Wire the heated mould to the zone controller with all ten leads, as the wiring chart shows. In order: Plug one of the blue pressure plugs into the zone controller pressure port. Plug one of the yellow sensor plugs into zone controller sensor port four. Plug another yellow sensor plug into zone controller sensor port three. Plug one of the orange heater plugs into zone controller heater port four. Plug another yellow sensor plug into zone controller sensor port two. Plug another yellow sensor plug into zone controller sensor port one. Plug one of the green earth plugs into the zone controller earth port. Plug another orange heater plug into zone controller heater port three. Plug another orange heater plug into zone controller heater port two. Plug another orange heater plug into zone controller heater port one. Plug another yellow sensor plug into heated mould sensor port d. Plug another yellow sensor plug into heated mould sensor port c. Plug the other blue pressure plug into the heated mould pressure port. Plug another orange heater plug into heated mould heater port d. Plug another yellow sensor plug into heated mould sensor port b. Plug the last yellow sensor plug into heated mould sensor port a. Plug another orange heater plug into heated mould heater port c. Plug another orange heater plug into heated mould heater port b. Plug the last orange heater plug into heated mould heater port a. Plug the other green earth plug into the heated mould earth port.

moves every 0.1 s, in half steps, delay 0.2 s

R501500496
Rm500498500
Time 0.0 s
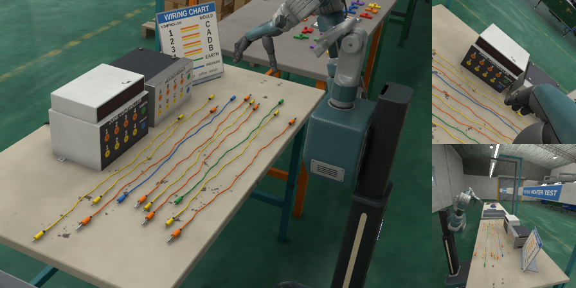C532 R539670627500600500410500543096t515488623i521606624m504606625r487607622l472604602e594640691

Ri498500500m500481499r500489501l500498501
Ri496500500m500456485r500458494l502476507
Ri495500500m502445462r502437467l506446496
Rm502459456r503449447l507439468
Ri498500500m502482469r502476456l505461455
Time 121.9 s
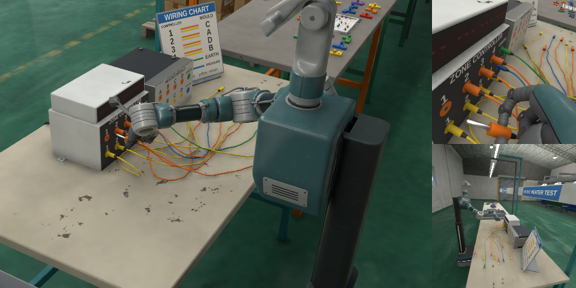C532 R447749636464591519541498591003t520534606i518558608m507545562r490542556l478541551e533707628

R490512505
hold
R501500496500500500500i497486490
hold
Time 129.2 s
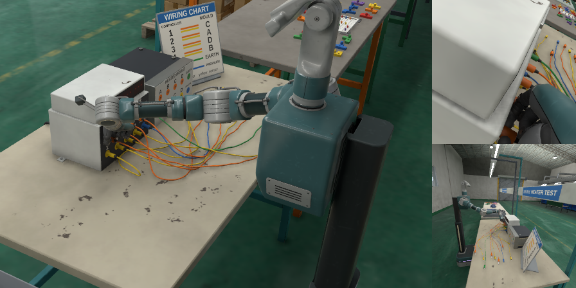C532 R433753642480597512538496592001t516535605i518559608m507545562r490543556l478541551e515701616

R492500503
hold
hold
R499500499t503512494i503486493e500494506
R504500496t500501500i500499500e506496511
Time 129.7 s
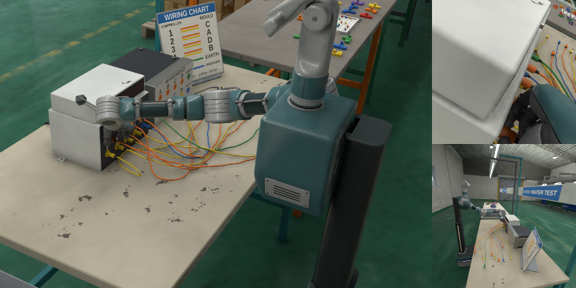C532 R433753642480597512537497593002t516535605i518559608m507545562r490543556l478541551e516701617

R504502496t499499500i500501500
R505498494t499498500i500501500
R509480492t500497500i500501499
R516458488t500497500i500501499
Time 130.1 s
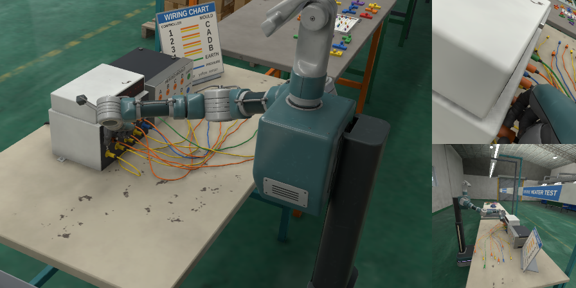C532 R433752642479597512537497593004t516534606i518561609m507545562r490543556l478541551e517701619

R530432473t500494501i499506499m500499504r500500503l500499501
R543418461t501496501m500499506r500499503l501498505
R550420453m500501507r500498507l500499504
R551428449i500501500m500500506r500499504l500499503e518460534
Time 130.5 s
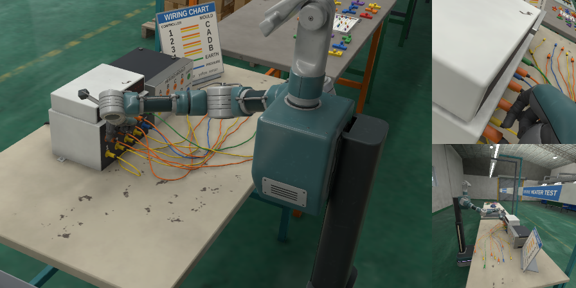C532 R437742638479597511537497593011t516529606i518565608m507544564r490542557l478541552e521699624

R555434444m499500505r500500504l500500502e510400552
R559434443m499499504r500500502e510364555
R565434442r500500502l501500502e511366539
R565432442r500500502
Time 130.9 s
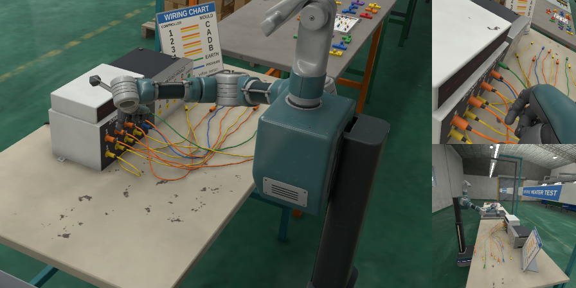C532 R448727628479597512536496593013t517527607i517567608m506544572r490541563l478540556e525682633

R565432442498500496500r500500502l500500502
R562434442l500500502e507380501
R548446455r500499501e507400495
R532464470e507438495
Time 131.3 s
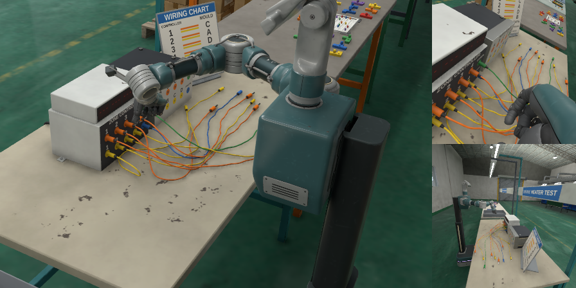C532 R461712616479597512536496593013t517527607i517567608m506543574r490541565l478539558e526658636

R515482484e504470498
R505494494499502499500e500488497
hold
hold
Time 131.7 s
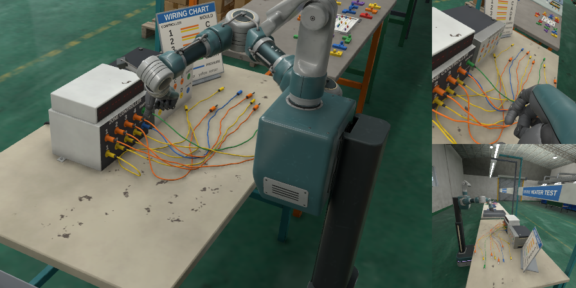C532 R467706611479597512536496593013t517527607i517567608m506543574r490540566l478539559e527649635

R501498496
B500498500
B500494501
B499489502
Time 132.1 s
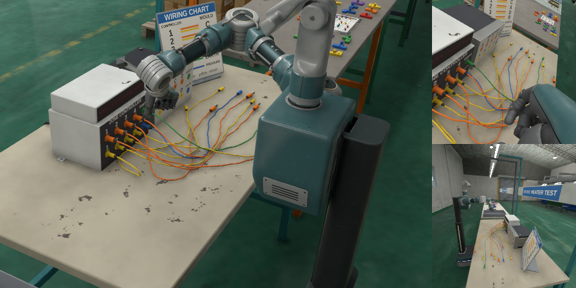C532 R467705611480597512537497593013t517527607i517567608m506543574r490540566l478539559e527649635

B499485504
B499480504
B499476505
B498471506
